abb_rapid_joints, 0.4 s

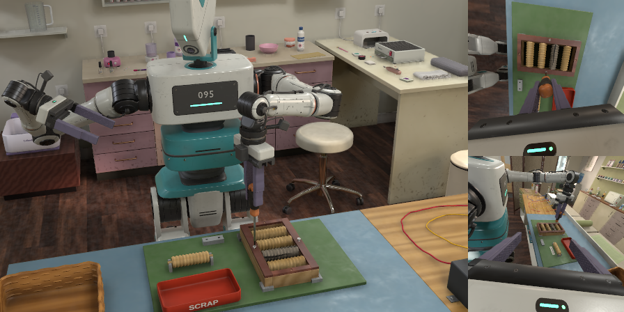R joints -38 57 79 121 -37 93 -49, 265 -317 353, 32 86 -40, 94 -32 7, 128. L joints 94 16 -79 78 92 -103 -11, 505 60 214, 0 0 -100, 96 28 0, 30. Torso joints 373. Base. Camera 1748 -249 927, -89 18 -42, 21 98 -3
T_ROB_R: MoveAbsJ [-38.5,57.4,79.3,121.2,-36.8,92.7,-48.8], vmax, fine, tool0;
T_ROB_R: g_MoveTo 128.0;
T_ROB_L: MoveAbsJ [94.4,16.3,-78.8,78.0,91.6,-103.1,-11.4], vmax, fine, tool0;
T_ROB_L: g_MoveTo 29.5;
Set_torso [373.2];
Set_base [0.0,0.0,0.0];

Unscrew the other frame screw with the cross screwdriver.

T_ROB_R: MoveAbsJ [-38.8,56.8,78.9,121.4,-37.1,92.6,-49.5], vmax, fine, tool0;
T_ROB_L: MoveAbsJ [93.1,16.2,-77.6,78.3,90.2,-103.7,-62.1], vmax, fine, tool0;
T_ROB_L: g_MoveTo 0.0;
Set_torso [377.4];
